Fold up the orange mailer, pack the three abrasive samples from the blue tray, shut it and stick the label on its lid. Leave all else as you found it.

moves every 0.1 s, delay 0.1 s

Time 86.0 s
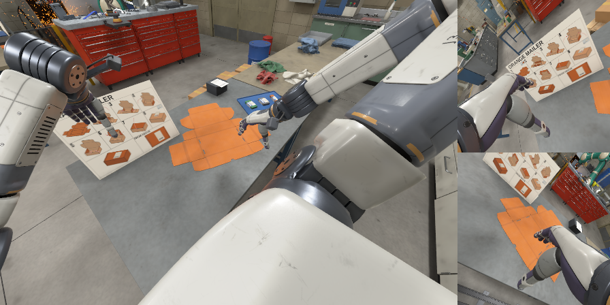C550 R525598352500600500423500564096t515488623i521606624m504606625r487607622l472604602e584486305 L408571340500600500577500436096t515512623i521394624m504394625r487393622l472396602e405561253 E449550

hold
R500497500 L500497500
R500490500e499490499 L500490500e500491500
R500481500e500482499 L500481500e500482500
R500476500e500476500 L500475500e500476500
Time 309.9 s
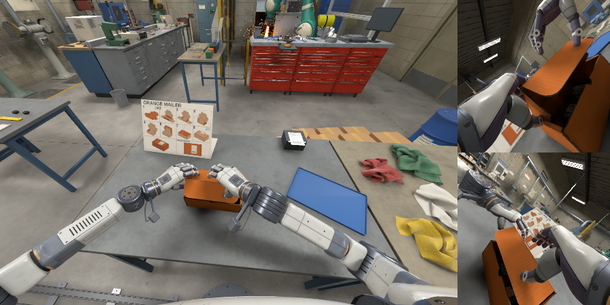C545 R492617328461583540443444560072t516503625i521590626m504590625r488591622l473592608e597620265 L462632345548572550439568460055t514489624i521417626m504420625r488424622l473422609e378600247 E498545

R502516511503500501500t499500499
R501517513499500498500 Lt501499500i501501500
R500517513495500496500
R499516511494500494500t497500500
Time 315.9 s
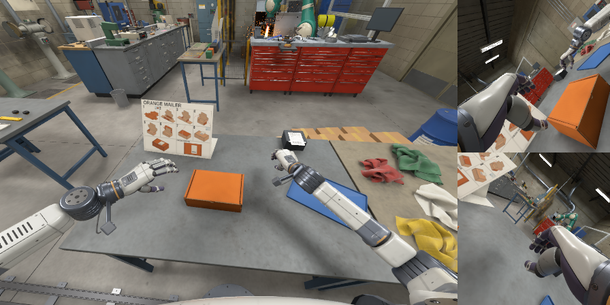C545 R560632371495585552480448583026t515526625i521567625m504568625r488568622l473570609e615609259 L447609330548572550439568460077t515500624i521407626m504408625r488407621l472405607e365580230 E498545

R548508532509512503500
R548508532509511503500
R549509532509511503500
R549508532509512502500
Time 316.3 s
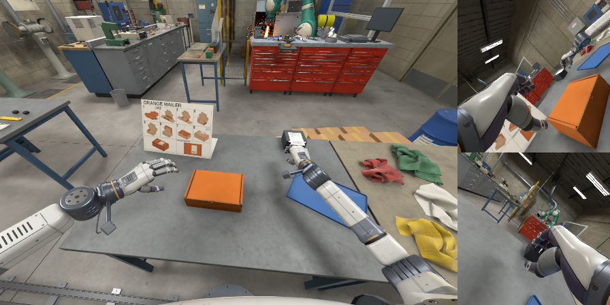C545 R577635383500579561493439579026t515526625i521567625m504568625r488568622l473570609e610613258 L447609330548572550439568460077t515500624i521407626m504408625r488407621l472405607e365579230 E498545

R548508532509512502500
R535506523507509502500
R516503511
hold
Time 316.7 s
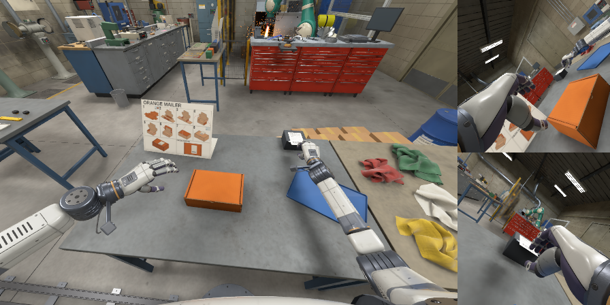C545 R598638396507571570508430571026t515526625i521567625m504568625r488568622l473570609e600619263 L447609330548572550439568460077t515500624i521407626m504408625r488407621l472405607e365579230 E498545

hold
hold
hold
R501503510
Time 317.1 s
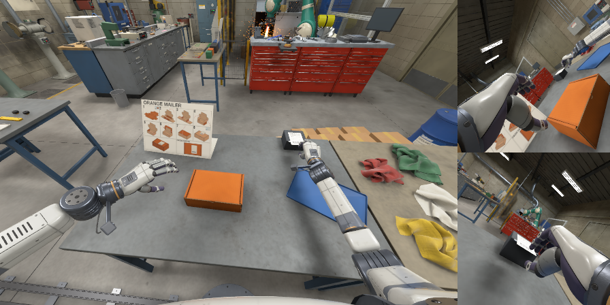C545 R599638397508571570508429570026t515526625i521567625m504568625r488568622l473570609e599620264 L447609330548572550439568460077t515500624i521407626m504408625r488407621l472405607e365579230 E498545

R502506518
R503506522
R503505520
R502503517
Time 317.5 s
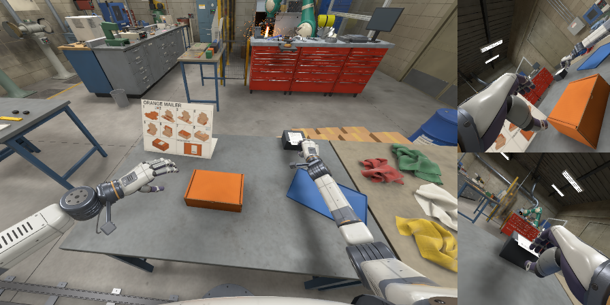C545 R599640402508571570508429570026t515526625i521567625m504568625r488568622l473570609e596619269 L447609330548572550439568460077t515500624i521407626m504408625r488407621l472405607e365579230 E498545

R501501515
R502500513
R501499513
R501500513
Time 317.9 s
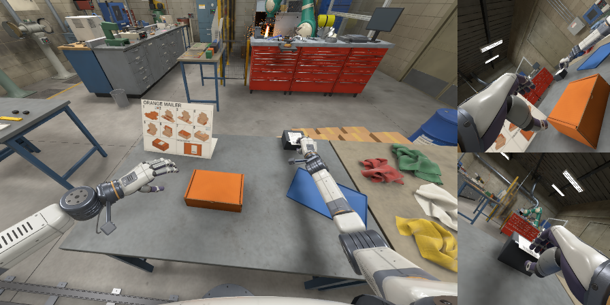C545 R600641408508571570508429570026t515526625i521567625m504568625r488568622l473570609e593616276 L447609330548572550439568460077t515500624i521407626m504408625r488407621l472405607e365579230 E498545

R501500512
R501500508
hold
hold
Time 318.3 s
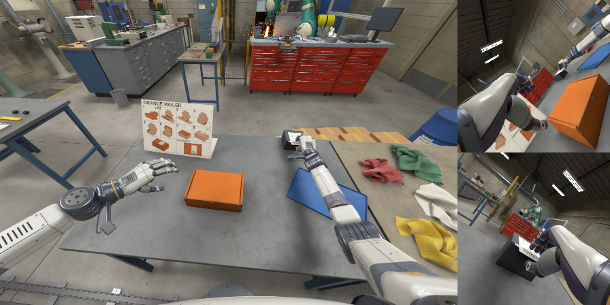C545 R600641413508571570508429570026t515526625i521567625m504568625r488568622l473570609e592614281 L447609330548572550439568460077t515500624i521407626m504408625r488407621l472405607e365579230 E498545

hold
Rt500505500i500495500m500495500r500494500l500495500
hold
Rt500505500i500495500m500495500r500494500l500495500
Rt500505500i500495500m500495500r500494500l500495500
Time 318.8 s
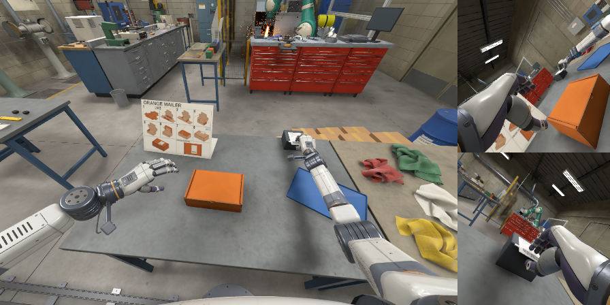C545 R600641413508571570508429570020t515529625i521564625m504564625r488564622l473567609e592614281 L447609330548572550439568460077t515500624i521407626m504408625r488407621l472405607e365579230 E498545

Rt500505500i500495500m500495500r500494500l500495500
Rt500505500i500495500m500495500r500494500l500495500
Rt500505500i500494500m500495500r500494500l500495500
Rt500505500i500494500m500495500r500494500l500495500
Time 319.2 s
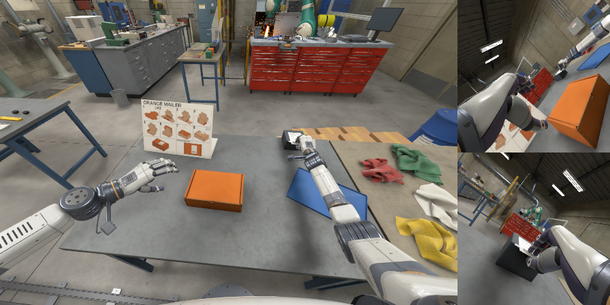C545 R600641413508571570508429570008t515535625i521558626m504558625r488557622l473561609e592614281 L447609330548572550439568460077t515500624i521407626m504408625r488407621l472405607e365579230 E498545

Rt500502500i500494500m500499500l500494500
Rt500506498i500497499m500498499r500497499l500494500
Rt501512495i500495497m500497498
Rt502519493i499492496m500496498r500497499
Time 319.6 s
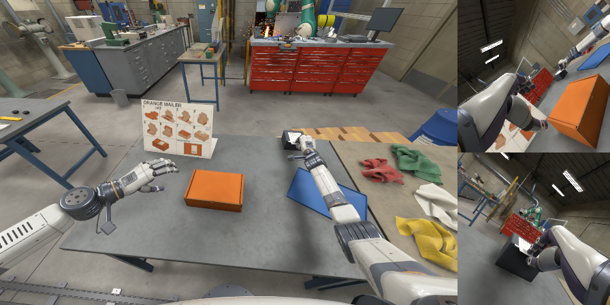C545 R600641413508571570508429570005t515536625i521555627m504556626r488552622l472555609e592614281 L447609330548572550439568460077t515500624i521407626m504408625r488407621l472405607e365579230 E498545

Rt502518493m500495498r500497499
Ri499491496m501494497r501496498
Rt502514495r501495498
hold
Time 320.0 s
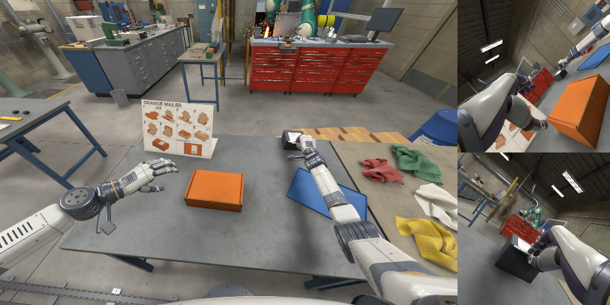C545 R600640414508570571508429570000t515540623i520554625m504556626r487553622l472552609e592614281 L447609330548572550439568460077t515500624i521407626m504408625r488407621l472405607e365580230 E498545

hold
hold
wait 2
R500502499
R500498497
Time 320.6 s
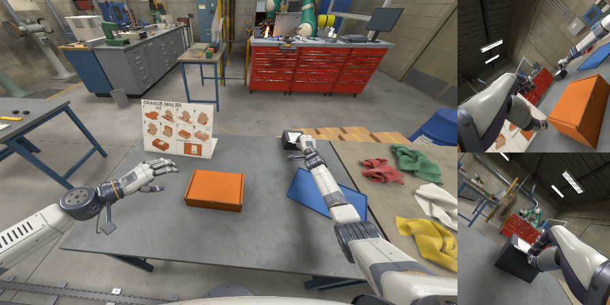C545 R601640414508570571508429570000t515540624i520554625m505555625r487553622l472552609e592614281 L447609330548572550439568460077t515500624i521407626m504408625r488407621l472405607e365580230 E498545

R500493496
R500488494r501494497
R500483493
R499481494i500491497m500498500
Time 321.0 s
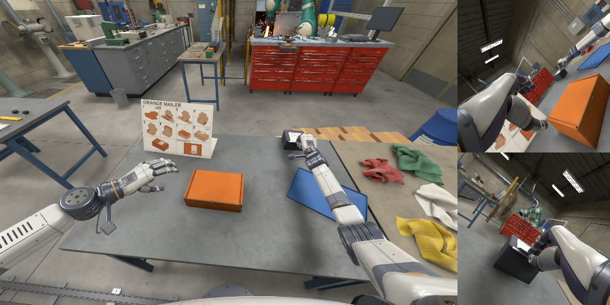C545 R600637412508571570508429570000t516542623i520553625m505553624r488551622l472552609e594614279 L447609330548572550439568460077t515500624i521407626m504408625r488407621l472405607e365579229 E498545

R499479496r500499500
R499476495t500511496m500498499r500502501
R499472493e523487494
R499469490e524486493
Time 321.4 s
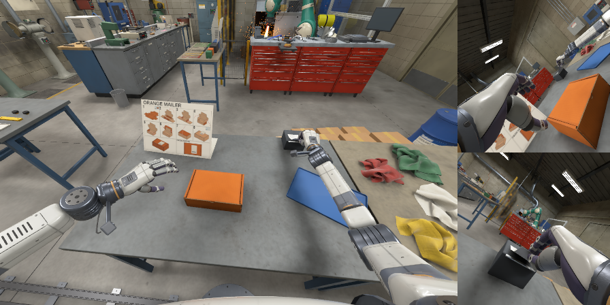C545 R600629410508571570508429570000t516542623i521553625m505554625r488548620l472552609e600612277 L447609330548572550439568460077t515500624i521407626m504408625r488407621l472405607e365579229 E498545

R499469488m500496498l500499500
R498473484
R498476481
R498478477
